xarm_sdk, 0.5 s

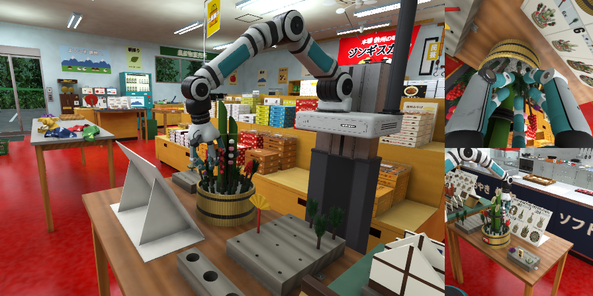R 647 -85 961, -23 -8 -97, -17 -98 12, 35, tips 0 -25 146, 24 -8 146, 15 21 147, -16 21 147, -24 -8 147. Base. Camera 1084 580 1190, -58 -78 -22, -80 59 2
arm.set_servo_cartesian([647.2, -85.5, 960.5, 173.1, 12.3, -11.5])
arm.set_gripper_position(189)
arm.move_thumb(0.0, -25.2, 146.2)
arm.move_index(24.3, -7.7, 146.2)
arm.move_middle(15.1, 21.0, 146.7)
arm.move_ring(-15.5, 20.6, 146.9)
arm.move_little(-24.2, -7.6, 146.7)
base.move(0.0, 0.0, 0.0)

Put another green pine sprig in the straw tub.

arm.set_servo_cartesian([646.8, -85.6, 959.5, 173.1, 12.3, -11.5])
arm.set_gripper_position(267)
arm.move_thumb(0.0, -32.2, 146.0)
arm.move_index(30.5, -10.0, 146.1)
arm.move_middle(19.0, 26.0, 146.5)
arm.move_ring(-18.9, 26.3, 146.9)
arm.move_little(-30.4, -9.5, 146.6)
base.move(0.0, -0.2, 0.0)
